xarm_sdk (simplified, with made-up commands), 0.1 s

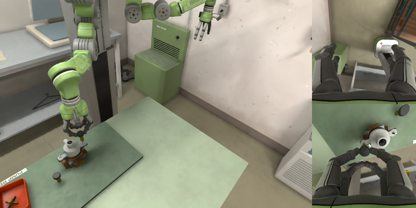R 287 -480 144, -1 0 -100, -51 -86 0, 20, tips 18 -16 147, 18 20 146, -18 7 143, -18 -5 143. L 418 474 287, 0 0 -100, 0 -100 0, 126, tips 18 74 147, 18 -74 147, -18 -74 147, -18 74 147. Base. Camera 775 -781 745, -35 67 -65, 85 52 8
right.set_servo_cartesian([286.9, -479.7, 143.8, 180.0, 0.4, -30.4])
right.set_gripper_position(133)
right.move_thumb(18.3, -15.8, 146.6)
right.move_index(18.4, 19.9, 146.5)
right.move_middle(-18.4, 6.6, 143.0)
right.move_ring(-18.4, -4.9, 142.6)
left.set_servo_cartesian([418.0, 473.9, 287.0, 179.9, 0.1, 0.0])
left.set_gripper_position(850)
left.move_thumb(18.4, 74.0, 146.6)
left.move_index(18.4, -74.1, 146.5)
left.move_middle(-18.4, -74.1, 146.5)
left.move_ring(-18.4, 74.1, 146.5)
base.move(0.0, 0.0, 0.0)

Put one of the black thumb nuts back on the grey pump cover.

right.set_servo_cartesian([288.4, -478.6, 141.4, 180.0, 0.0, -29.9])
right.set_gripper_position(36)
right.move_thumb(18.3, -1.0, 140.6)
right.move_index(18.4, -1.9, 137.6)
right.move_middle(-18.4, -2.7, 138.3)
right.move_ring(-18.4, 4.1, 138.4)
left.set_servo_cartesian([418.1, 473.9, 287.0, 179.9, 0.1, 0.0])
base.move(0.0, -0.1, 0.0)
